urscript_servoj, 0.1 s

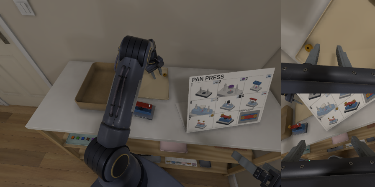R joints 7 -29 2 140 34 42 131, 306 -149 255, 52 56 -64, 42 -82 -38, 110. L joints 4 50 -32 64 27 59 27, 613 364 71, 22 -24 -95, -87 39 -30, 39. Torso joints 498. Base. Head 38 51. Camera 32 47 686, 50 39 -78, 62 -79 0
servoj([0.1286, -0.5023, 0.0279, 2.4386, 0.5849, 0.7413, 2.2888]) # right
rq_move(0) # right
servoj([0.0700, 0.8662, -0.5557, 1.1222, 0.4785, 1.0235, 0.4791]) # left
rq_move(165) # left
set_torso([0.498])
set_base([0.000, 0.000, 0.0000])
set_head([0.6647, 0.8865])

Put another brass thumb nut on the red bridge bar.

servoj([0.1294, -0.5037, 0.0302, 2.4361, 0.5833, 0.7449, 2.2930]) # right
servoj([0.0767, 0.9720, -0.6422, 0.9714, 0.6330, 1.0942, 0.9210]) # left
set_torso([0.497])
set_base([0.000, 0.000, -0.0002])
set_head([0.6619, 0.8865])
